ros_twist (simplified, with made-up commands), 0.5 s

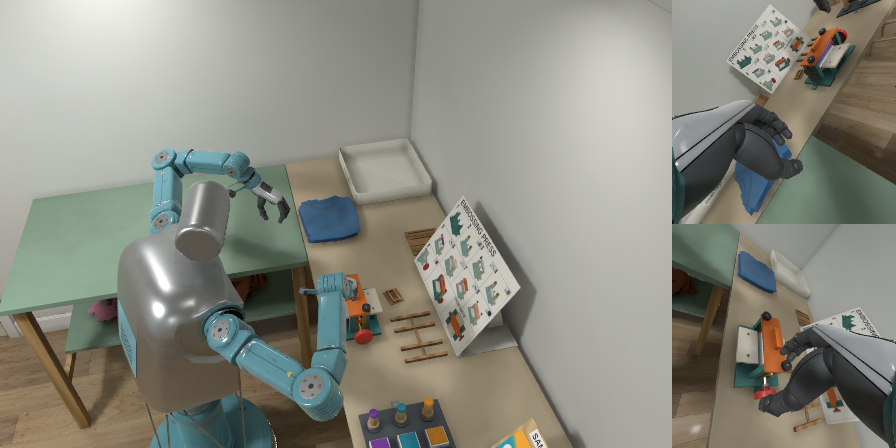R 446 -232 173, 0 1 -100, 81 59 0, 72, tips 15 3 124, 24 90 125, 6 90 125. L 446 231 179, 0 0 -100, -77 64 0, 35, tips 15 -22 125, 24 -72 125, 6 -72 125. Base. Camera -103 -1183 1423, 37 66 -65, 86 -51 -3

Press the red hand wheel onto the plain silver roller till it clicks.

right_twist: {linear: {x: -0.002, y: 0.004, z: 0.006}, angular: {x: -0.01, y: -0.01, z: 0.10}}
right_gripper: {position: 0.072}
right_thumb: {thumb_x: 0.000, thumb_y: 0.000, thumb_z: 0.000}
right_index: {index_x: 0.000, index_y: 0.000, index_z: 0.000}
right_middle: {middle_x: 0.000, middle_y: 0.000, middle_z: 0.000}
left_twist: {linear: {x: 0.000, y: 0.000, z: 0.000}, angular: {x: 0.00, y: 0.00, z: 0.00}}
left_gripper: {position: 0.035}
left_thumb: {thumb_x: 0.000, thumb_y: 0.000, thumb_z: 0.000}
left_index: {index_x: 0.000, index_y: 0.000, index_z: 0.000}
left_middle: {middle_x: 0.000, middle_y: 0.000, middle_z: 0.000}
cmd_vel: {linear: {x: 0.000, y: 0.000}, angular: {z: 0.000}}
